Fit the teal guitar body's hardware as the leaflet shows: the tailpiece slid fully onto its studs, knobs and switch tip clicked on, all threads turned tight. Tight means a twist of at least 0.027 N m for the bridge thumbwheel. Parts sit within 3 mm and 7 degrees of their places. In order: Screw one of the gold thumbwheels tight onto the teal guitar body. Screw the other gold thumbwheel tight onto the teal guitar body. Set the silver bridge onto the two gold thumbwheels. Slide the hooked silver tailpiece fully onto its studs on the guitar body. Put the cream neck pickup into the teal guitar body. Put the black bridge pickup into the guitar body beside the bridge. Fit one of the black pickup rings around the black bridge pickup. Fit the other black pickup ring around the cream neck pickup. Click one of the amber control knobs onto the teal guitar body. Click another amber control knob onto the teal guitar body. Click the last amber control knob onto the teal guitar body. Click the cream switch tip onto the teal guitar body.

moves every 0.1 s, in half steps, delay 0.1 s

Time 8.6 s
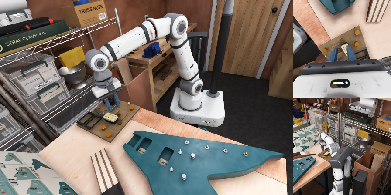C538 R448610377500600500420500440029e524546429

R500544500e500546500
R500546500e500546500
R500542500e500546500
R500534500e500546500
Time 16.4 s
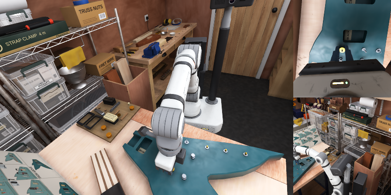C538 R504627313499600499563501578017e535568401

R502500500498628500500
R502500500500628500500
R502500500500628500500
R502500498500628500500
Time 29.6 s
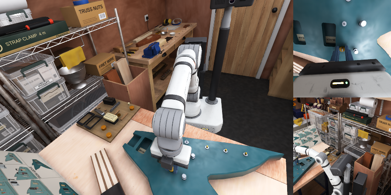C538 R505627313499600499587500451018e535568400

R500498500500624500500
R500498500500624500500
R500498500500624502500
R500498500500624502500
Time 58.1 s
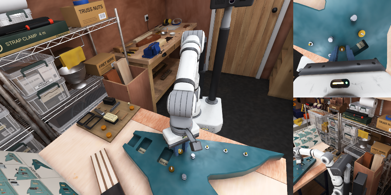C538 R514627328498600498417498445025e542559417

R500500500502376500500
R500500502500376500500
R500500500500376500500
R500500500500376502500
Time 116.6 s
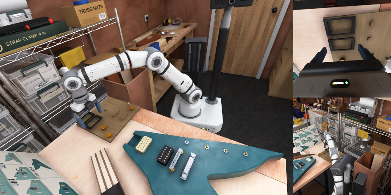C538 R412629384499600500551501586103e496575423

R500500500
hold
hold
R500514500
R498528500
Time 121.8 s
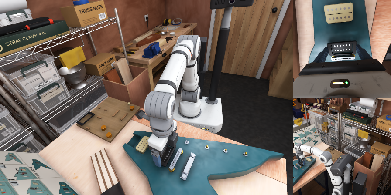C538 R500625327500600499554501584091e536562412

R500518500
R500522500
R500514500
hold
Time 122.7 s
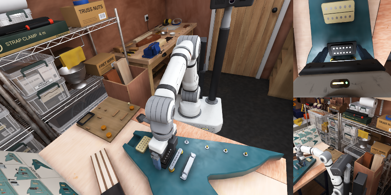C538 R500628327500600499554501584095e536562412

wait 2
R498472502500502500500
R489446506500504500500
R458444526498516498500
R422466547497528495500
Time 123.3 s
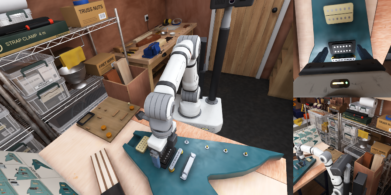C538 R499622327500600499556501583095e536562413

R400484559493540493500
R397492563491546491500
R399498563489548490500
R400500561489548492500
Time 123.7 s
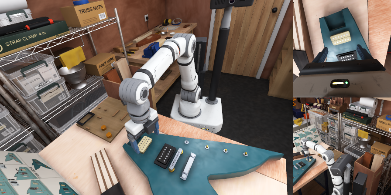C538 R482619338504600494574501567095e531561418

R400502561489548494500
R399502563487550494500
R397504563487550494500
R397504563486548496500
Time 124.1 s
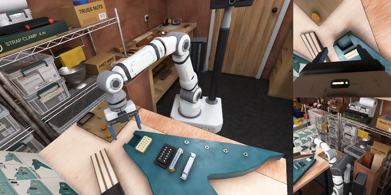C538 R460619352506598482594501535095e524561425

R398506561486546498500
R397508563486546500500
R397508565484548500500
R397510563484546502500
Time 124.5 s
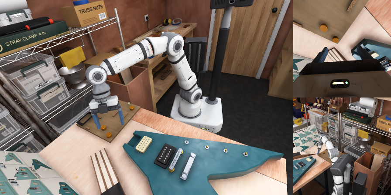C538 R442620363501596473600501507095e519562428

R397512563486546502500
R397514563487544504500
R397514563487544504500
R399516563487542506500
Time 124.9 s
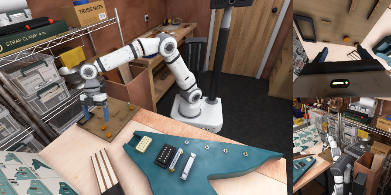C538 R421622376490593464597500475095e512564432

R408518557489534506500
R419520550493526505500
R442520536497516504500
R464520521498510502500
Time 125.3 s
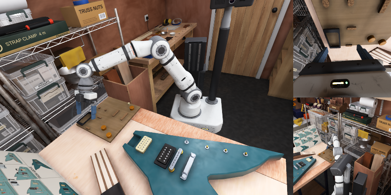C538 R401626389477589461587501451095e502568436

R485510508
hold
hold
R502500500
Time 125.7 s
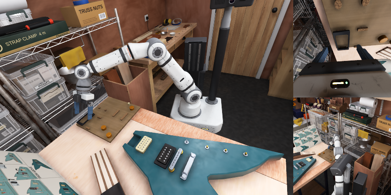C538 R397628390476589461586501448095e501569436

hold
R502508500502500498463
R502522498
R500528498
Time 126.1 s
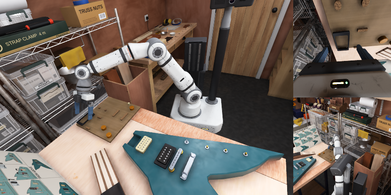C538 R398630390476589462586501448094e500569436

R500520500
hold
hold
hold
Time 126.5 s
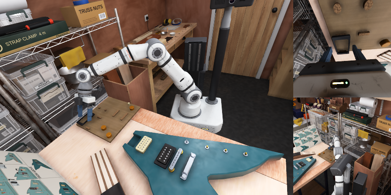C538 R398633390476589462586501448062e500569436

hold
R500500500500500500485
hold
hold
hold
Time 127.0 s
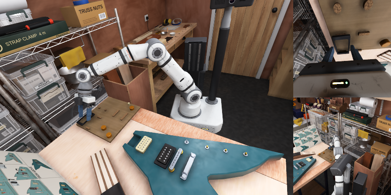C538 R398633390476589462586501448049e500569436

hold
hold
R507474495500498500495
R518452487
R549446469
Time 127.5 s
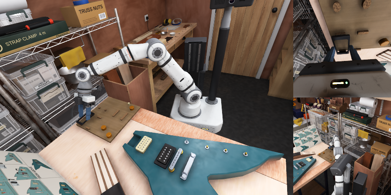C538 R399628389476589461586501449047e502568436

R578462451
R596472440500502500500
R601478437500506500500
R599484438
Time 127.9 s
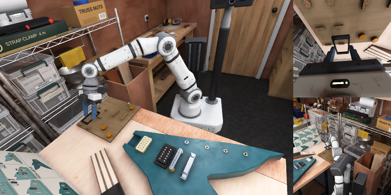C538 R414622380476589462585501448047e512563435

R599486438500506498500
R599488436
R601490437498504500500
R601490437498504500500
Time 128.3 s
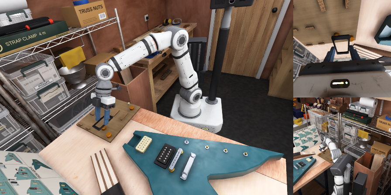C538 R436620365474589462583501445047e529557435

R601492437
R601494437500502498500
R601498437
R601498437500502500500
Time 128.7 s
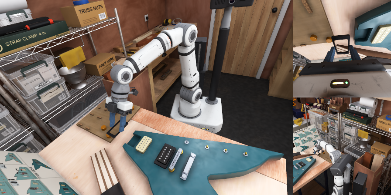C538 R454619354474589462582500443047e537555436

R599502438
R592506443500498500500
R578508451500494498500
R556514464498494498500
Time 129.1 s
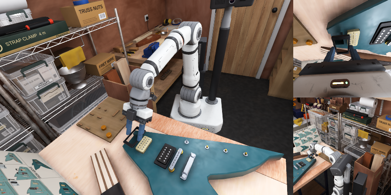C538 R475620341474589462583500444047e543555437

R534516479498494500500
R516510490500496500500
hold
hold
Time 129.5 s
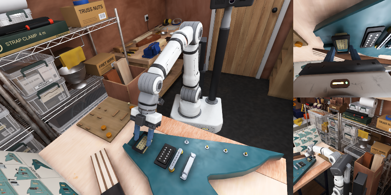C538 R480622338475589461584500446047e544555437

R498500502
hold
hold
R500506502
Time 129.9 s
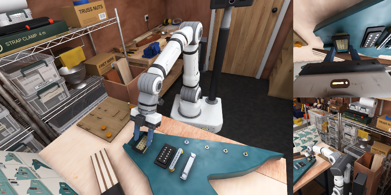C538 R479622338475589461584500446047e544555437

R502512502
R502516502
R500516502
R500518502
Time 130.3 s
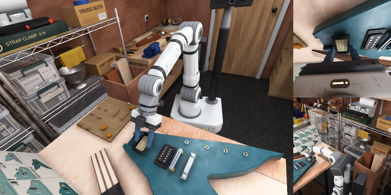C538 R479625339475589461584500446047e544555436

R500520500
R500514500
hold
hold
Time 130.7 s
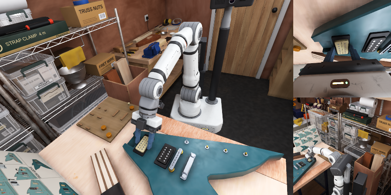C538 R479627339475589461584500446047e544555436

R500502500500500500510
hold
hold
hold
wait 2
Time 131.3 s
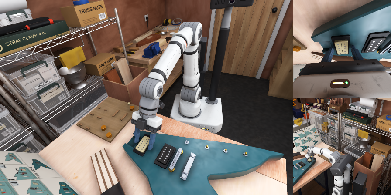C538 R480627339475589461584500446057e544555436

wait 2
R498476500
R491454505500502498500
R464450523500508500500
R435468543500516500500
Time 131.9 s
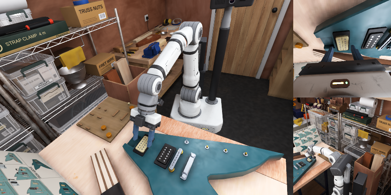C538 R478622339475589462584500445057e544555437

R413486553500522500500
R408496557500524500500
R408504559502524500500
R410508559502524500500
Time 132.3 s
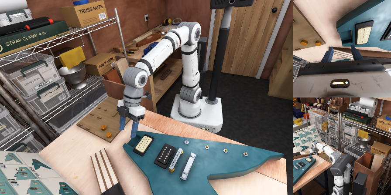C538 R462619350470589466575499433057e542555437

R410512557502524500500
R410514557502522500500
R410518557502522500500
R414522558500522500500
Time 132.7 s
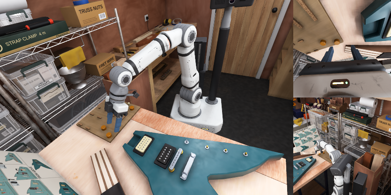C538 R441622363465590473562500421057e534556435

R424524549500518500500
R437526541500514500500
R458526526502510502500
R476522514
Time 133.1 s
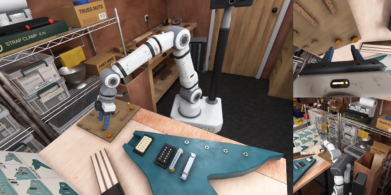C538 R429626371463590476554500416057e528558434

R493512507
hold
hold
hold
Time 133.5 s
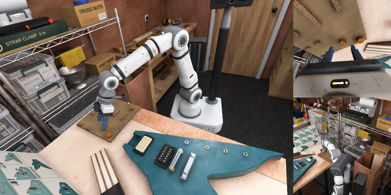C538 R427629372462589477553501415057e526558433

hold
R500512498500500500481
R500522498
R498530498
R498526500
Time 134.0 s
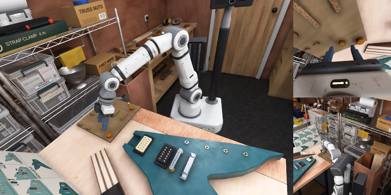C538 R427631372462589477553501415051e526558433

R500520500498500500500
R500510500
hold
R500500500
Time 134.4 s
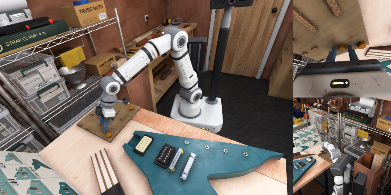C538 R427635372462589476553500415038e525559432

hold
hold
R500500500500500500462
hold
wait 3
